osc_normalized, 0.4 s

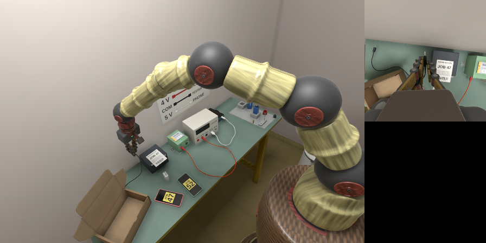R 808 52 184, 26 -5 -96, -16 -99 0, 8. Base. Camera 203 426 844, 46 -63 -63, -86 -49 -14

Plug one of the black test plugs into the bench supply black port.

[0.107, -0.044, 0.516, -0.028, -0.188, -0.089, 1.00, 0.000, 0.000, 0.000]
